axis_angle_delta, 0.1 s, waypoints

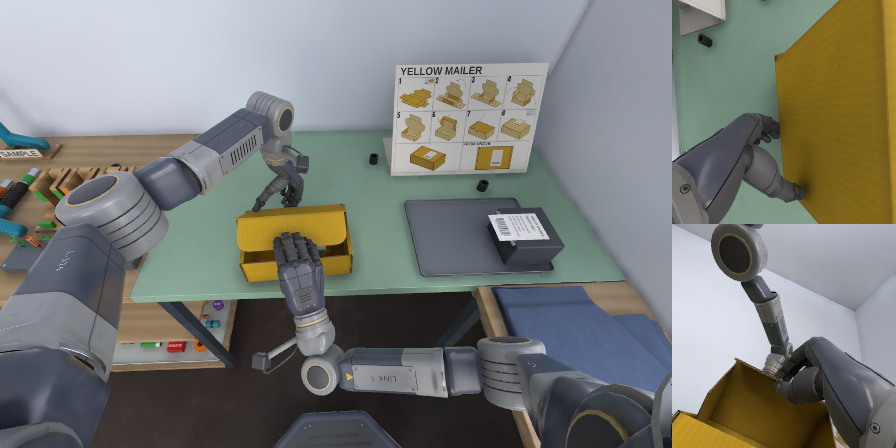R 445 86 923, 96 29 -6, 6 1 100, 0, tips 15 39 125, 21 52 124, 4 54 126, -12 54 122, -27 51 109. L 597 122 856, -31 52 -80, -50 63 60, 86, tips 14 3 124, 19 -99 125, 4 -96 125, -12 -96 122, -27 -96 107. Base. Camera 108 -3 1401, 62 -3 -78, -4 -100 0

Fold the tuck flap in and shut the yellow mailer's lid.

right position: 0.7 0.0 -1.0; rotation: 0.58 -0.82 -0.02 0.8; thumb: 0.2 2.0 -0.8; index: -0.1 -0.7 -0.3; middle: 0.0 -0.7 -0.3; ring: 0.0 -0.2 -0.1; little: 0.0 0.0 0.1
left position: -0.2 0.0 -0.1; rotation: -0.09 0.72 -0.69 0.7; gripper: 8.3; thumb: 0.1 0.0 0.0; index: 0.3 0.6 0.1; middle: 0.0 0.0 0.0; ring: 0.0 0.0 0.0; little: 0.0 -0.1 0.0
base: 0.0 0.0 0.0
